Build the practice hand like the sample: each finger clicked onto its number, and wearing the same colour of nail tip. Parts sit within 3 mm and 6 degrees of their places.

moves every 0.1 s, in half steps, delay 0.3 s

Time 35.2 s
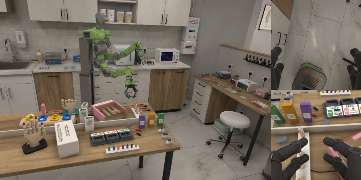C522 R504664618516572432403499476029t519478647i518522647m482523646r482478647e437639710 L527644854527596502546490412126t518574647i518426647m482426647r482574647e445624838

hold
hold
hold
R505498504
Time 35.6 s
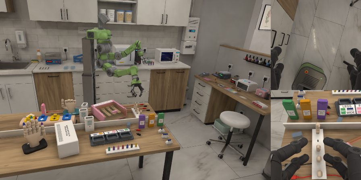C522 R514663624519572433404500472029t519478647i518522647m482523646r482478647e444639713 L528644861527596503549489413126t518574647i518426647m482426647r482574647e447624842

hold
hold
hold
hold
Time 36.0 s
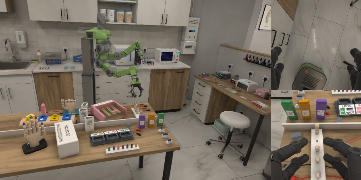C522 R513664623519572433404500472029t519478647i518522647m482523646r482478647e444639713 L528644860527596504549490413126t518574647i518426647m482426647r482574647e447624842

hold
R497520499
R496546497
R493574495
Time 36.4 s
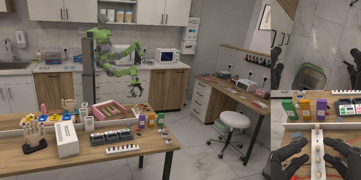C522 R513663623520572433404500472029t519478647i518522647m482523646r482478647e444639713 L528644860527596504549490413126t518574647i518426647m482426647r482574647e447624842

R490586494
R491590496
R495582498
R498564501
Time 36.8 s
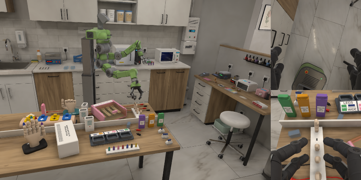C522 R513672623519572433404500472029t519478647i518522647m482523646r482478647e443642713 L528644860527596504549490413126t518574647i518426647m482426647r482574647e447624842

R498544501
R498522501
hold
hold
